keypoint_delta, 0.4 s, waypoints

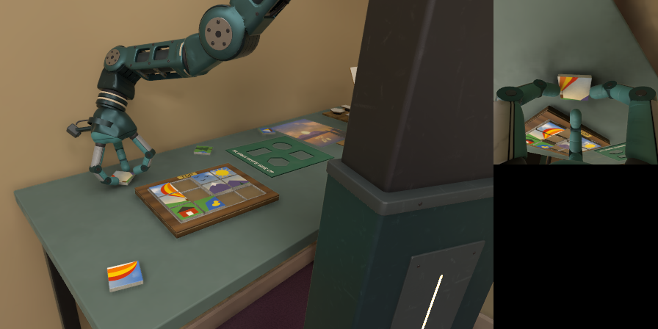R -252 362 705, 19 98 -1, 56 -10 82, 43, tips 0 -35 142, 28 16 138, -20 11 134. Base. Camera 376, 2 42 91, 100 -4 0

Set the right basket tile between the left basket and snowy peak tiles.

R510468494509498514491501486t500511492i489493493m503498496 B500500500
